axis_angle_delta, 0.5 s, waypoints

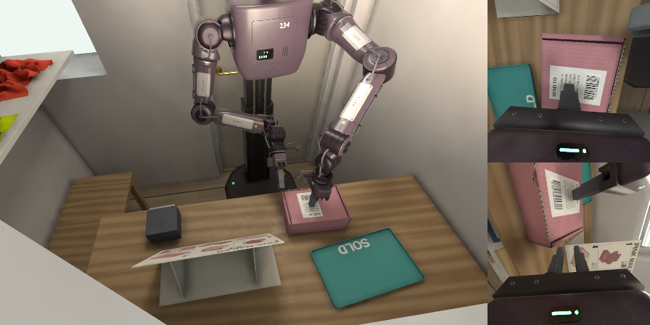R 472 -51 126, 82 -11 -56, 56 -7 83, 20. L 568 43 106, 16 -16 -97, -98 13 -18, 0. Base. Camera 1022 -293 946, -65 11 -75, 22 98 -4

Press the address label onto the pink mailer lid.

right position: -0.5 -3.4 0.2; rotation: 0.14 0.99 -0.01 5.2; gripper: 2.0
left position: -1.5 0.2 -1.2; rotation: -0.30 0.94 0.16 0.1
base: 0.0 0.0 0.0
